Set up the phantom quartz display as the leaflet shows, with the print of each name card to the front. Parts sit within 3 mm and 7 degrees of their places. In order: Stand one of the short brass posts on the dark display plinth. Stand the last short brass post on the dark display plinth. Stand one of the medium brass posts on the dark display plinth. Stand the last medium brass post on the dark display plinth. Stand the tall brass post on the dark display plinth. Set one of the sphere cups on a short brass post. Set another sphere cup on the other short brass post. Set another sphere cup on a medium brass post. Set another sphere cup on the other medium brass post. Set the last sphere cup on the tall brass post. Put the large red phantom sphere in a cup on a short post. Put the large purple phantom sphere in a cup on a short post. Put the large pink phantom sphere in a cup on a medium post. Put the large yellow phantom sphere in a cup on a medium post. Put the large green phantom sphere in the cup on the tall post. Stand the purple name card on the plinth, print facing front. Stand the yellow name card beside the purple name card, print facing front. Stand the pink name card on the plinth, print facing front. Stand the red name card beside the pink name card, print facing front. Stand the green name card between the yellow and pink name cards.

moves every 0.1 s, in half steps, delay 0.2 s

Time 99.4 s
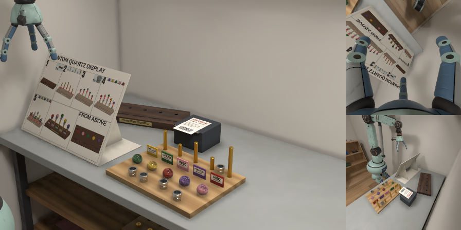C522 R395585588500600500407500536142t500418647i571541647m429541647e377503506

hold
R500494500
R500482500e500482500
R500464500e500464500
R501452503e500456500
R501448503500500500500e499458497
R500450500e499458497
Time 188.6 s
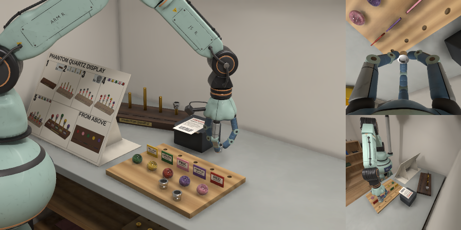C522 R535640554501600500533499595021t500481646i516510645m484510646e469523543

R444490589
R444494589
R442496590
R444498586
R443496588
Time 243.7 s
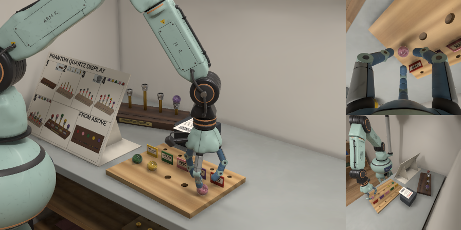C522 R523652521500600500532500595047t500468646i528516647m473515646e470521527

R500530500
R500522500
R498512499
hold
R500500500
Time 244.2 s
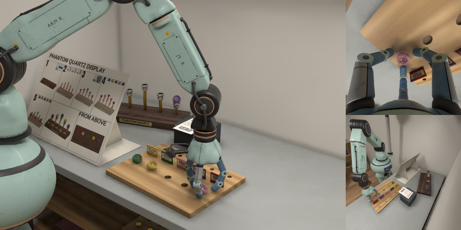C522 R523660521500600500532500595047t500468646i528516647m473515646e474526527

hold
Rt500505500i495497500m504498500
Rt500503500i496498499m503499500
Rt500513496i483490493m516491494
Rt500504500i496498500m503498500
Rt500502501i499499502m501499502
Rt500504499i494496498m506496498
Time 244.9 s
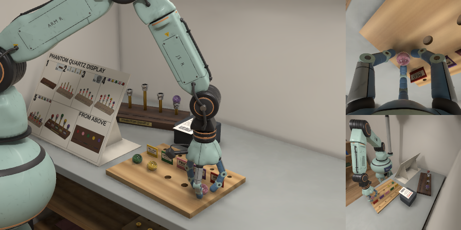C522 R523660521500600500532500595034t500474646i521512645m478513645e474526527

Rt500519492i477487487m523487487
Rt500520491i476486486m524486486
R500498500t500518492i479488488m521488488
R499484502i478487488m521488488
R499470506i479488488
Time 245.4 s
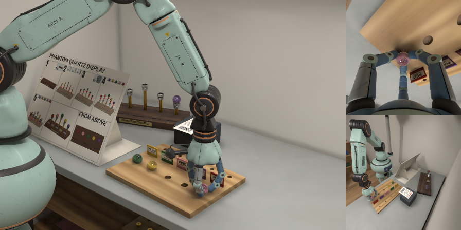C522 R523660521500600500532500595026t500478645i518510645m482510645e474526527

R492458525t500517492m520489489
R486454549
R480460575
R476470593
R474476601
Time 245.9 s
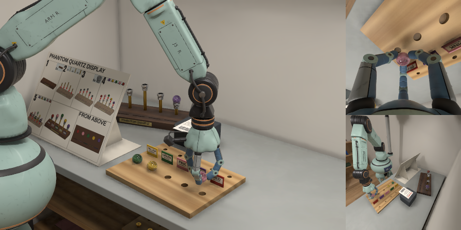C522 R522651526501600500532500595026t500478645i518510645m482510645e470520530

R472482600i479487487m521488488
R472484602t500519491i477487486m522487487
R473482602t500519490i476486485m523487486
R474484601
R472484600i477486485
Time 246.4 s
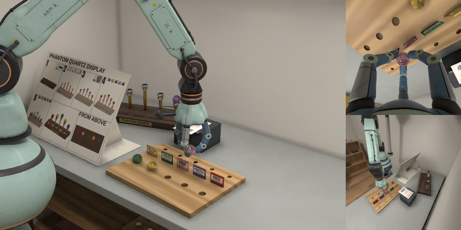C522 R514645553500600500532500595026t500478645i518510645m482510645e462515544

R471482599
R469482603
R468484600t500519490i476485484m524486485
R466484599
R461484596
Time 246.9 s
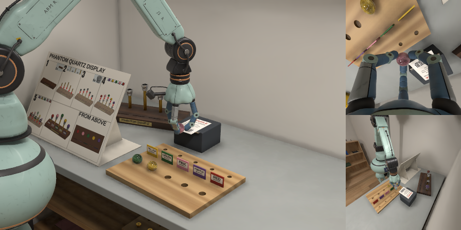C522 R507640581500600500532500595025t500479645i518510645m482510645e455513557

R459484596
R457484595
R453484593
R452484592
R450484591
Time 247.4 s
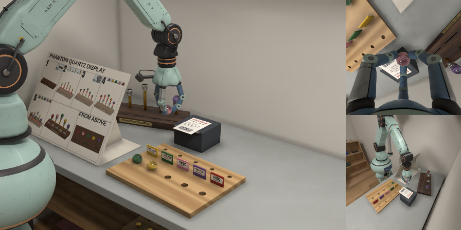C522 R496636608500600500532500595025t500479645i518510645m482510645e448514568

R448482590
R446482590
R445484587
R446484590
R446484590
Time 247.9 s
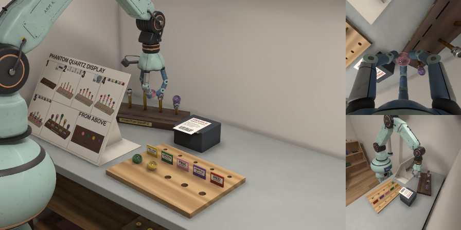C522 R482631633500600500532500595025t500479645i518510645m482510645e440517579

R445486587
R447488588
R450496582
R458512571
R469526552
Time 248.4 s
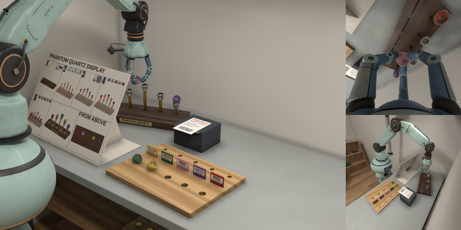C522 R468627658500600500532500595025t500479645i518510645m482511645e433525590

R483536527t500520490i475486484m524485485
R493538510
R499524502
hold
R501500498
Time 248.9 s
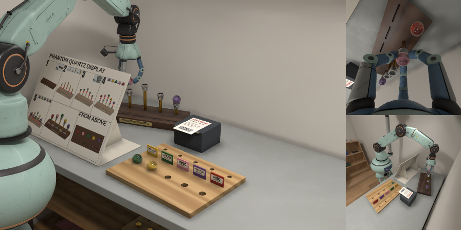C522 R461634670500600500532500595025t500479645i518510645m482510645e430535598

hold
hold
R502504501
R503510499t500519490i475486485m523486486
R503510499
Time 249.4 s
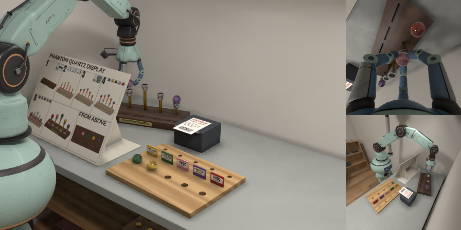C522 R461635670500600500532500595025t500479645i518510645m482510645e431535598

R500510500
R500510500
R500508500
R500504500
hold
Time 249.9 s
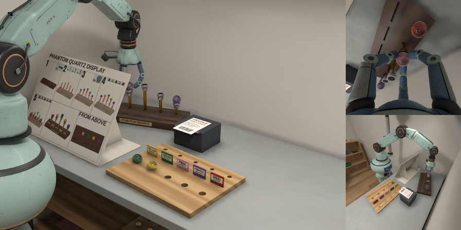C522 R461638670500600500532500595025t500479645i517510645m482510645e431537599

hold
R500500500t500510496i487493494m513493494
Rt500499500i499500500m501500500
Rt500498500i502501500m498501500
Rt500496500i503502500m497502500
R500500500t500493500i507504500m494503500
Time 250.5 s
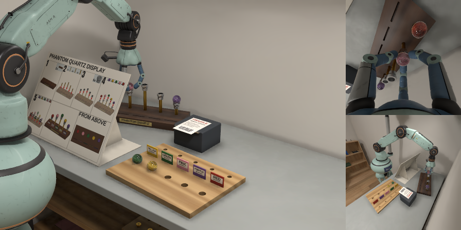C522 R461638670500600500532500595028t500477645i519511646m481511645e431537599

Rt500492501i508504501m493504501
Rt500495501
hold
Ri501501500
hold
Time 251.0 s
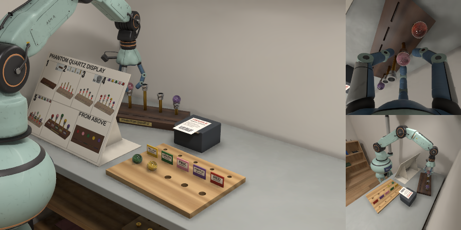C522 R461638670500600500532500595046t500469646i527515647m473515646e431537599

R500496500
R500494500
R500482500
R500464500
R503452495
R511450485500502500500
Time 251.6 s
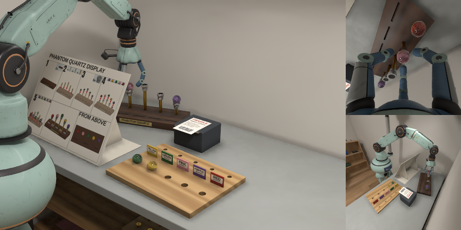C522 R461635670500600500532500595047t500469646i527516646m473516646e431536598

R525462466500504500500
R540480444500504500500
R551494429499504502500
R558506421499506502500
R562514417498508499500
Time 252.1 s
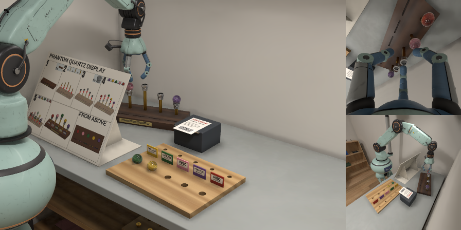C522 R468625661500600501534499594047t500469646i527516646m473516646e432526592

R563518415498508499500
R560516416500508500500
R561516414500508500500
R560516416498508499500
R562518417498510499500
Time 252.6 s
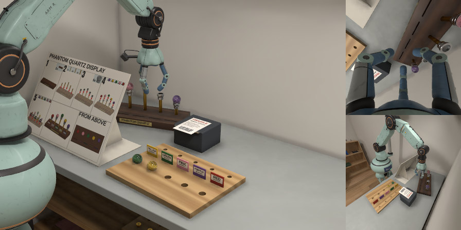C522 R484629637500600501541499591047t500469646i527516646m473516646e440519581

R560516416498510499500
R558516415500510500500
R553518408500510500500
R544518403498510499500
R531516402498508499500
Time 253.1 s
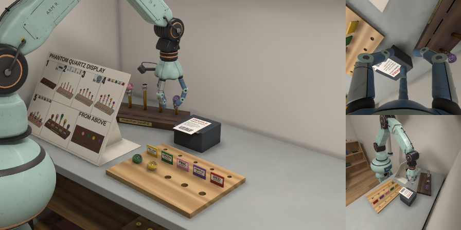C522 R500634613500600501550500587047t500469646i527516646m473516646e448517571

R517516399498508499500
R502518399498510499500
R486516400500508500500
R469514403500508500500
R454512405498508499500
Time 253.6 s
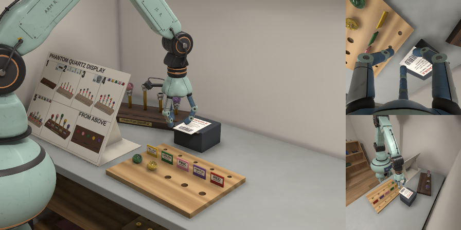C522 R505639586500600500557500582047t500469646i527516646m473516646e453514560

R450514410498506499500
R449516412499506502500
R454516420499506502500
R462518435
R473524458
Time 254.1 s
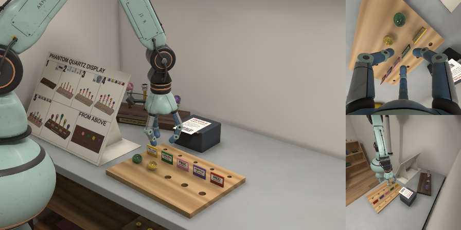C522 R492643561500600501562499578047t500469646i527516646m473516646e451507549

R487532481
R496528494
hold
hold
R500500500
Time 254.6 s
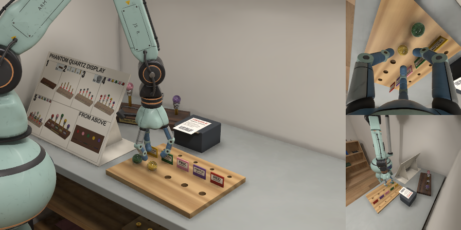C522 R487650553500600500563500578047t500469646i527516646m473516646e454508547

hold
hold
hold
R498514499
R499528497
R501534498
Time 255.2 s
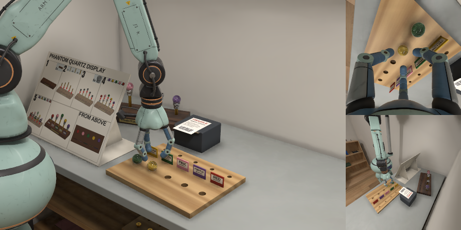C522 R487650553500600500563500578047t500469646i527516646m473516646e454508547

R500534500
R500530500
R500524500
R500512500
hold
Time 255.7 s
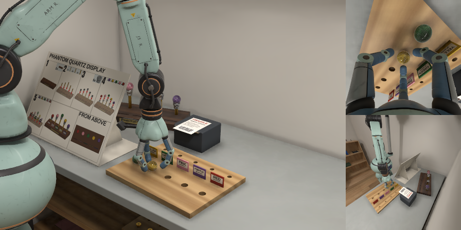C522 R487659553500600500563500578047t500469646i527516646m473516646e460514548

hold
hold
Rt500510500i491495500m509495500
Rt500507498i490494497m509495497
Rt500503500i497498500m503499500
Rt500504501i497498501m503498501
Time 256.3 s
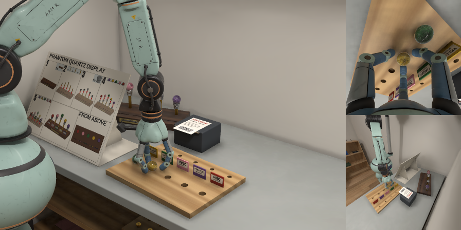C522 R487660553500600500563500578038t500474646i524514647m477514646e461515549

Rt500502501i502501501m497502501
Ri499499500m501500500
Rt500510496i486492494m513492494
Rt500516493i479488490m521488490
R500492500t500517491i478487487m522487488
